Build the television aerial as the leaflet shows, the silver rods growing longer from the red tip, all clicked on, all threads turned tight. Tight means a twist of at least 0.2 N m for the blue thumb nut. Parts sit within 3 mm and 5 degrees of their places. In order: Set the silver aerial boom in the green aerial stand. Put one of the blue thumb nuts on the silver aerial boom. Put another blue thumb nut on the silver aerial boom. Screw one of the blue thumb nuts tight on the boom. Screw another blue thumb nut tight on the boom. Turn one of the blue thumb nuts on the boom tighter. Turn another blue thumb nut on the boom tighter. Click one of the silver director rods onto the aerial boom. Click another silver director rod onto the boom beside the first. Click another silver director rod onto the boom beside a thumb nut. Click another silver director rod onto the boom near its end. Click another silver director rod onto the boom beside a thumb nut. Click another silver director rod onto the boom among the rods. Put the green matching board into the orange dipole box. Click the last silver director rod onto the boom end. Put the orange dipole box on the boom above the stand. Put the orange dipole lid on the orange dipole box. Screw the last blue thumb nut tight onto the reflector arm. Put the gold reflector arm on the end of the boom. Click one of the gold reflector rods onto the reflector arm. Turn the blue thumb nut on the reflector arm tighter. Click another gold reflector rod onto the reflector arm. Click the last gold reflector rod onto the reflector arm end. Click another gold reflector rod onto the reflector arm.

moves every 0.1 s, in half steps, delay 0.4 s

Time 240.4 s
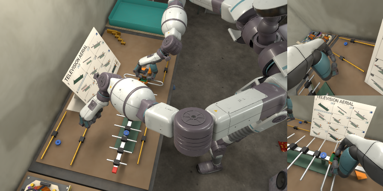C554 R511753467491593465404500527008t525537633i526577635m508554593e567682589 L447747389499600500568500573000t524454633i527429636m509446593e543655330

Rt500504500i500500499
Rt499504500
Rt499504500i499501500
Rt499504500
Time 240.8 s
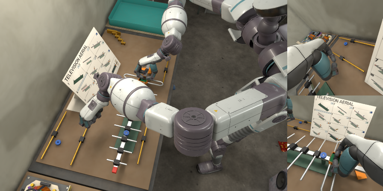C554 R511753467491593465404500527003t525540633i527572636m508554593e567682589 L447747389499600500568500573000t524454633i527429636m509446593e543655330

Rt500504500
Rt500499500i500499500
Rt500501499i500497499m500500499
Rt500502498i501496498m500500496
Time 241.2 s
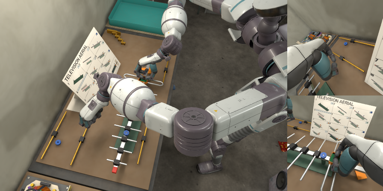C554 R511753467491593465404500527000t524544633i527573636m508554593e566682589 L447747389499600500568500573000t524454634i527429636m509446593e543655330

hold
Rt500503499m500500496
Rt500502499i500498499m500500496
Rt500502500m500500496
Rm500500497
hold
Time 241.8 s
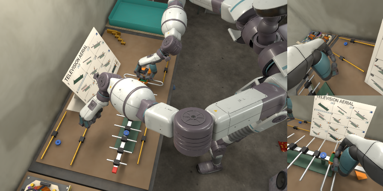C554 R510754467490593465404500527000t524544633i527572635m508554589e566683589 L447747389499600500568500573000t524454633i527429636m509446593e543655330

hold
R500500500
R500498500
R500494500
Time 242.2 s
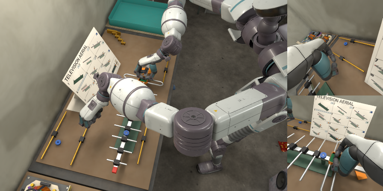C554 R510753467490593465404500527000t524544633i527572635m508554585e566682589 L447747389499600500568500573000t524454633i527429636m509446593e543655330

R500490500
R500486500m500500499
R500484500500498500500
R500484500504484502500
R498484501508472505500
R498490501508466505500t500503499
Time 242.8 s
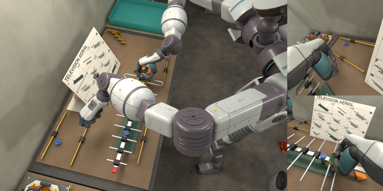C554 R510752467490593465404500527000t524544633i527572635m508554584e567682589 L447747389499600500568500573000t524454634i527429636m509446593e543655330

R497496499507466503500
R497500499507466503500i500497499e515480514
R497500499506466506500t501503498m500501499
R497498499506466506500t501504498i501496499m500501497
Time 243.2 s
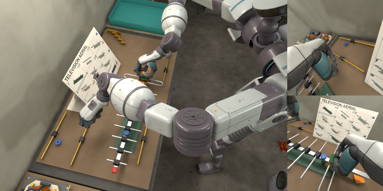C554 R510749467493594468401497513000t524544633i527572635m509554584e570679592 L447747389499600500568500573000t524454634i527429636m509446593e543655330

R500500500507466503500i501496498
R497498499508466505500t501505498i501495498m500500497
R497500499508466505500i501496498
R499500498507464503500t501504498
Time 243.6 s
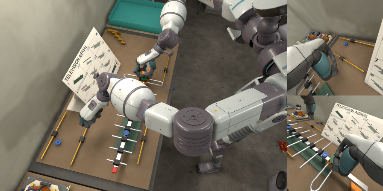C554 R510748467498596472401494486000t524545633i527572635m509555583e572675594 L447747389499600500568500573000t524454633i527429636m509446593e543655330

R499500498507464503500i500497498e497480499
R499500498508466505500t501503499i500498499m500500501
R497500499508466505500t500503498i500497498
R500500500507466503500i500497499m500500502
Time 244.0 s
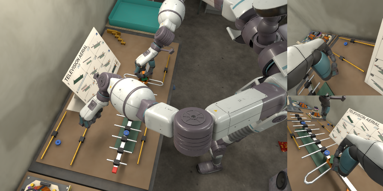C554 R510748467501597477408492461000t524545633i527572636m509555580e573673595 L447747389499600500568500573000t524454634i527429636m509446593e543655330

R499498498508466505500i500498499
R499498498508466505500i501497499 L500500500
R499500498509466504500t501502499i501498499e480476491
R497500499509466504500m500500501
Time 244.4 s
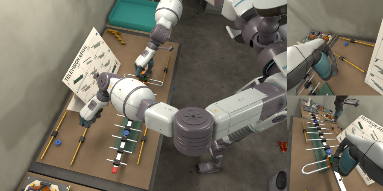C554 R510749467503599483422492438000t524545633i527572635m509555580e572669594 L447747389499600500568500573000t524454633i527429636m509446593e543655330

R499500498507466503500t501503499i500497498
R499498498507466503500m500500499
R500500500509466504500t500504498i500496498m500500498
R500500500509466504500
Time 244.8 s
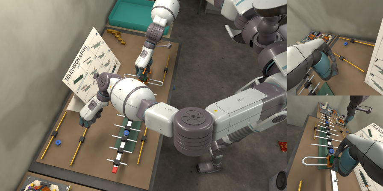C554 R510748467503599490441494420000t524545633i527572636m509555582e568665592 L447747389499600500568500573000t524454633i527429636m509446593e543656330

R501500497508468505500t501503499i501497499
R499500498504480502500i500498499
Rt501502499m500500501
Rm500500502
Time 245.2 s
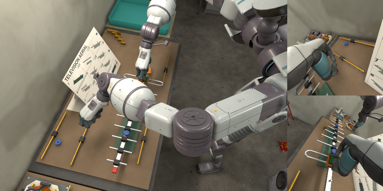C554 R509748467501600497463497407000t524545633i527572635m509555581e564663589 L447747389499600500568500573000t524454634i527429636m509446593e543655330

Rm500500503
hold
hold
R499498498502502492500
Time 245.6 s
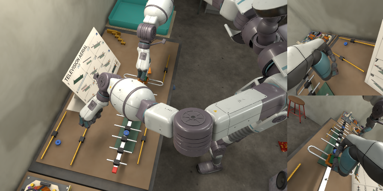C554 R509748466500600499475499403000t525545633i527572635m509555581e563663588 L447747389499600500568500573000t524454633i527429636m509446593e543655330

R499498498503504482500
R497498499504506479500e478488483
R499500498506506478500
R496502498509504476500
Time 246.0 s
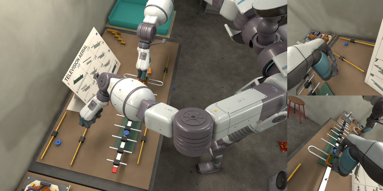C554 R509748466503600499474500403000t525545633i527572635m509555583e562663588 L447747389499600500568500573000t524454633i527429636m509446593e543656330

R496506498512502474500
R495508499510502482500
R497506499
R499504498
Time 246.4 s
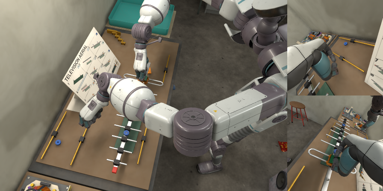C554 R510748466519598503472509405000t525545633i527572635m509555583e557661583 L447747389499600500568500573000t524454633i527429636m509446593e543656330

hold
R497502499498500504500
R496502498495500508500
R500504500492500514500
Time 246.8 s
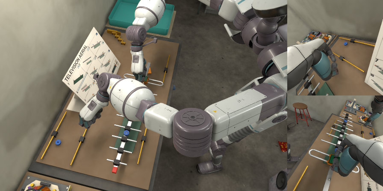C554 R509749466527596507472515405000t525545633i527572635m509555583e553661580 L447747389499600500568500573000t524454633i527429636m509446593e543656330

R505504504487500522500
R509506507485498525500
R509506504487498524500t500503499
R507506503490500515500
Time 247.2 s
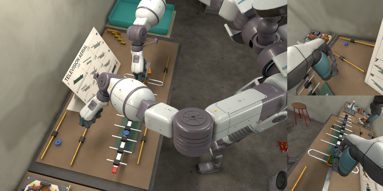C554 R509750465522598504471511405000t525544633i527572635m509555583e555662582 L447747389499600500568500573000t524454633i527429636m509446593e543656330

R503508501
R500510500
R500508500
R500504500
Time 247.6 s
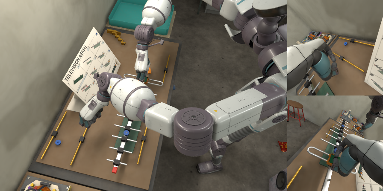C554 R510751466506600495471497404000t524545633i527572635m509555583e563665588 L447747389499600500568500573000t524454633i527429636m509446593e543656330

hold
hold
hold
hold
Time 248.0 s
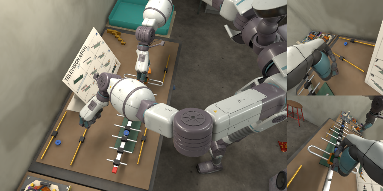C554 R510753466506600495471497404000t524545633i527572635m509555583e563666588 L447747389499600500568500573000t524454634i527429636m509446593e543656330

Lt500504505i498494507
Lt499520516i495476517
Lt500542520i495455518
Lt497546513i497455509
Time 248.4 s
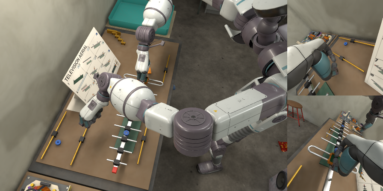C554 R510753466506600495471497404000t524545633i527572635m509555583e563666588 L447747389499600500568500573000t524454633i527429636m509446593e543656330

Lt500536503
Lt498520497
Lt499509498i500493498
Lt499504499
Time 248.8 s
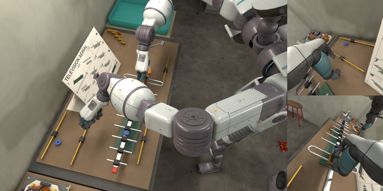C554 R510753466506600495471497404000t524545633i527572635m509555583e563666588 L447747389499600500568500573057t523493655i522385656m509446593e543656330

hold
hold
hold
hold
